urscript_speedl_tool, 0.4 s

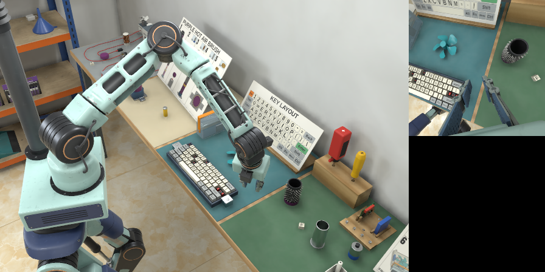R 154 967 893, 11 93 35, 91 5 -41, 32. Base. Camera 1838, 0 65 76, 100 0 0

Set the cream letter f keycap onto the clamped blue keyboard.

speedl(in_tool([-0.018, 0.157, -0.010, -0.71, 0.08, 1.07]), a=5)
rq_move(196)
set_base([0.000, 0.000, 0.000])
